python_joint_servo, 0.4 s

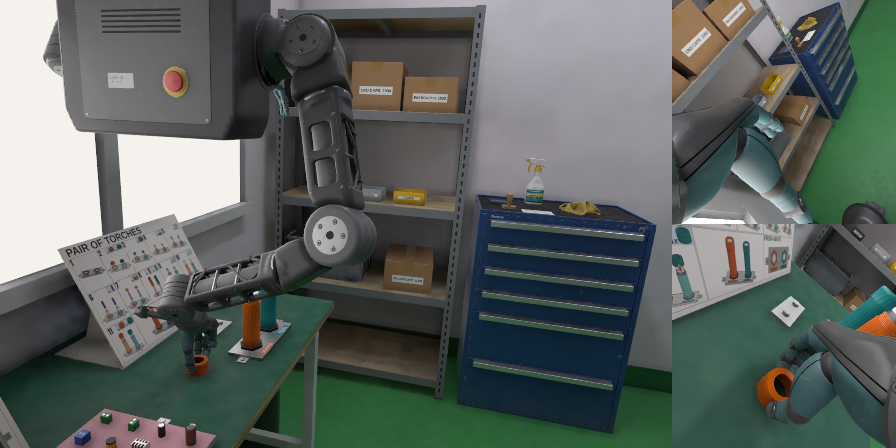R joints -19 22 -80 91 -57 -65 94, 56 7 26, 1 0 -100, 99 17 1, 40, tips 15 18 124, 24 72 125, 7 73 125, -10 41 58. L joints 62 -5 -6 73 19 -101 -18, 680 99 589, 0 1 -100, -82 58 0, 96, tips 15 12 123, 21 -106 124, 4 -106 125, -13 -107 122. Torso joints 555. Base. Camera -742 -505 563, 94 24 -22, 26 -97 4
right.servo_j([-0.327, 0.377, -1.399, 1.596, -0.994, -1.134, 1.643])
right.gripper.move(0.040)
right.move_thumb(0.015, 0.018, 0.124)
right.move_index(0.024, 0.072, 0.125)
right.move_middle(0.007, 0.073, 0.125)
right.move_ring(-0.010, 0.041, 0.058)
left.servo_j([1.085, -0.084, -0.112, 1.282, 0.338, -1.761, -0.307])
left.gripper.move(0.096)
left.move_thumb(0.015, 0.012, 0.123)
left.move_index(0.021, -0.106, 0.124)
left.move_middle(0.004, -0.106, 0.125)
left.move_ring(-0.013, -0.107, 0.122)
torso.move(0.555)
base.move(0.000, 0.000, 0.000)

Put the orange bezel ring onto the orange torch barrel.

right.servo_j([-0.348, 0.408, -1.396, 1.694, -0.985, -1.174, 1.586])
right.gripper.move(0.025)
right.move_thumb(0.018, 0.054, 0.113)
right.move_index(0.022, 0.054, 0.120)
right.move_middle(0.006, 0.054, 0.119)
right.move_ring(-0.010, 0.041, 0.057)
